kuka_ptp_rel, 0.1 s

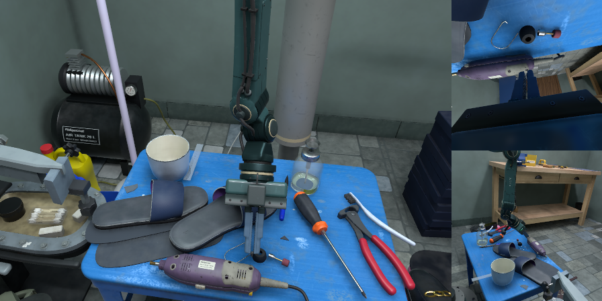R joints 17 96 92 -20 -47 149, 492 -77 74, 69 3 -73, -6 100 -1, 5. Camera 894 -66 624, -77 -12 -63, -15 99 0

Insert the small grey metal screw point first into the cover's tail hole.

GRIP(6.3)
